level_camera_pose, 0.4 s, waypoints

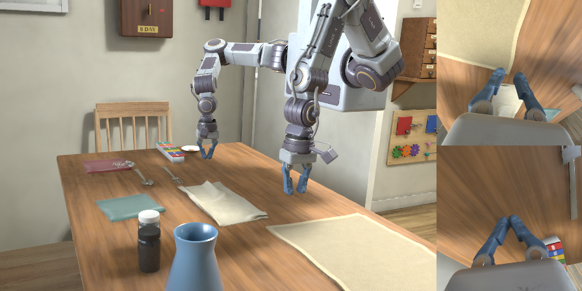R -26 400 1416, 1 100 0, -98 1 -18, 0. L 188 328 913, 0 100 0, -92 0 -40, 16. Base. Camera 463, 1 25 97, 100 -3 0
R493600604501600500402501482000 L547582478500600500408500460016 B500500500

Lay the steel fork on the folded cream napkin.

R492599608500600500401500485000
